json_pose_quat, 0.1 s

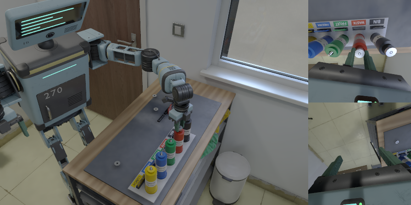R 374 -333 358, 9 1 -100, -17 99 0, 110. L 628 294 181, 0 0 -100, 2 100 0, 26. Base. Camera 1141 -373 1025, -55 54 -64, 70 72 0
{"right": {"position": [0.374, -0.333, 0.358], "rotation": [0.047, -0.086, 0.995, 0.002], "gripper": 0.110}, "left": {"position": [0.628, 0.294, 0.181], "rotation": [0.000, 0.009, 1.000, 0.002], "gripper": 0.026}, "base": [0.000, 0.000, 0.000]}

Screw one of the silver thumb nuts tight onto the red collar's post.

{"right": {"position": [0.375, -0.333, 0.358]}, "left": {"position": [0.630, 0.294, 0.180], "rotation": [0.001, 0.174, 0.985, 0.002], "gripper": 0.018}}
